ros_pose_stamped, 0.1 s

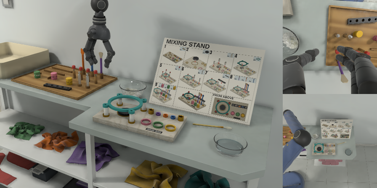R 827 -63 134, -3 3 -100, -35 94 4, 53, tips 0 -45 177, 15 31 178, -15 30 178. Base. Camera 134 -1137 518, 62 68 -40, 75 -66 3
pose: {position: {x: 0.8274, y: -0.0632, z: 0.1341}, orientation: {x: 0.176, y: -0.984, z: -0.018, w: 0.011}}
gripper: {position: 0.0532}
thumb: {thumb_x: 0.0000, thumb_y: -0.0451, thumb_z: 0.1768}
index: {index_x: 0.0152, index_y: 0.0308, index_z: 0.1782}
middle: {middle_x: -0.0152, middle_y: 0.0305, middle_z: 0.1781}
base: {forward: 0.0000, left: 0.0000, turn_left: 0.000}

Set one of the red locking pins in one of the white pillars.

pose: {position: {x: 0.8371, y: -0.0303, z: 0.1276}, orientation: {x: 0.172, y: -0.985, z: -0.024, w: 0.009}}
gripper: {position: 0.0366}
thumb: {thumb_x: 0.0000, thumb_y: -0.0331, thumb_z: 0.1768}
index: {index_x: 0.0152, index_y: 0.0258, index_z: 0.1782}
middle: {middle_x: -0.0152, middle_y: 0.0255, middle_z: 0.1781}
